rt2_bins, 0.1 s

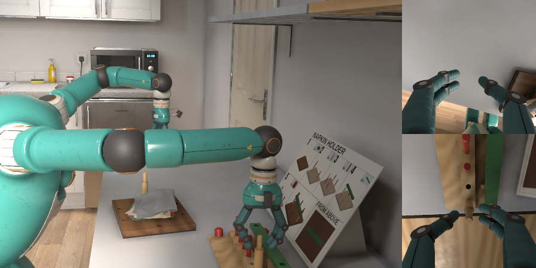R 620 -429 97, 0 -1 -100, 100 -2 0, 35, tips 0 -26 145, 12 26 147, -12 25 146. L 471 290 144, -1 0 -100, 26 -97 0, 34, tips 0 26 146, 12 -25 147, -12 -25 146. Base. Camera 295 -1336 559, 19 96 -22, 98 -19 3

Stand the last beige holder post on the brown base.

0 128 128 122 128 128 128 183 128 128 128 128 128 128 128 128 128 128 128 128 128 128 128 186 128 128 128 128 128 128 128 128 128 128 128 128
